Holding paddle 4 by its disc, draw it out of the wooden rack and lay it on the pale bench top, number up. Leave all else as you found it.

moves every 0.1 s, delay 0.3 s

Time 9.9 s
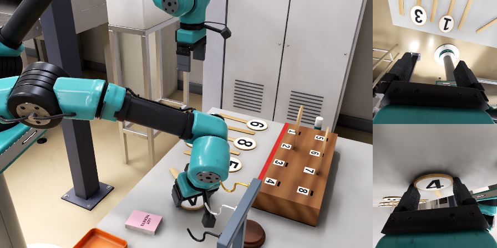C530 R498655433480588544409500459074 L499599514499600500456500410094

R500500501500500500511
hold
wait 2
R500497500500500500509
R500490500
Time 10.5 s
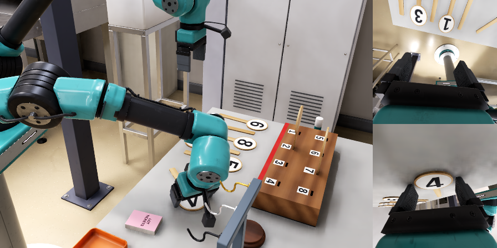C530 R498655434480588544409500459085 L499599514499600500456500410094

R501482500
R501475500
R500468500
R500462500
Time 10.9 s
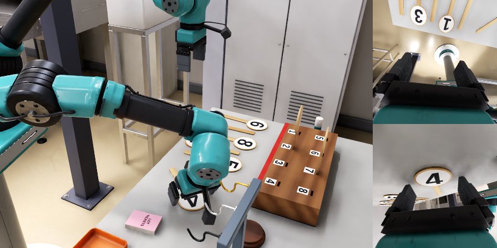C530 R498652434480588544409500459094 L499599514499600500456500410094

R500462500
R500465500
R500470499
R500478500
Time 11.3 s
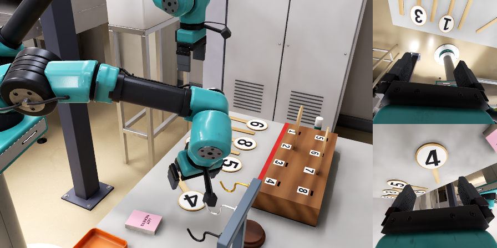C530 R498638434480588544409500459094 L499599514499600500456500410094

R500486500
R500494500
hold
hold
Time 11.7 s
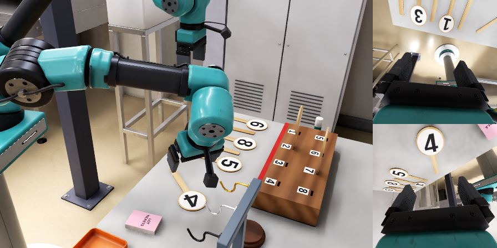C530 R498626434480588544409500459094 L499599514499600500456500410094

hold
R500500500
hold
hold
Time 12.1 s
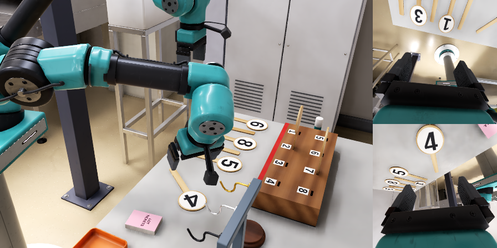C530 R498625434480588544409500459094 L499599514499600500456500410094

hold
hold
hold
hold
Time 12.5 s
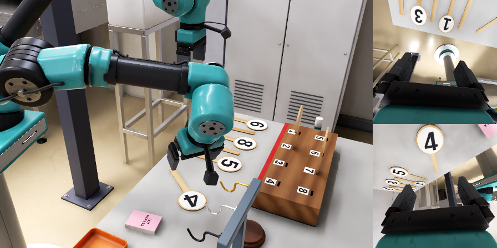C530 R498625434480588544409500459094 L499599514499600500456500410094

done
